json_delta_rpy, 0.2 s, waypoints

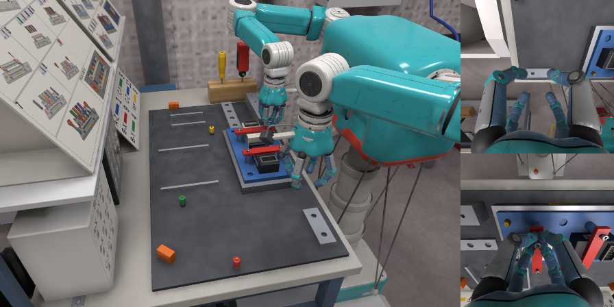R 321 -55 101, 2 2 -100, 71 71 3, 0, tips 0 -6 122, 6 0 123, 0 7 123, -6 0 123. L 370 310 200, 0 0 -100, 71 -71 0, 45, tips 0 29 123, 29 0 123, 0 -29 123, -29 0 123. Base. Camera 625 780 636, -17 -79 -60, -98 21 1

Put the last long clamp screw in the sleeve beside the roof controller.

{"right": {"position": {"x": -0.3, "y": 0.1, "z": -1.7}, "thumb": {"thumb_x": 0.0, "thumb_y": 9.6, "thumb_z": -5.6}, "index": {"index_x": -18.0, "index_y": 0.0, "index_z": -12.0}, "middle": {"middle_x": 1.0, "middle_y": -15.0, "middle_z": -9.0}, "ring": {"ring_x": 16.6, "ring_y": 0.0, "ring_z": -10.7}}, "left": {"position": {"x": -0.1, "y": 0.0, "z": 0.0}, "thumb": {"thumb_x": 0.0, "thumb_y": 0.8, "thumb_z": -0.4}, "index": {"index_x": 0.1, "index_y": 0.0, "index_z": -0.2}, "middle": {"middle_x": 0.0, "middle_y": 0.1, "middle_z": 0.8}, "ring": {"ring_x": -0.3, "ring_y": 0.0, "ring_z": -0.2}}, "base": {"forward": 0.1, "left": 0.0, "turn_left": 0.0}}
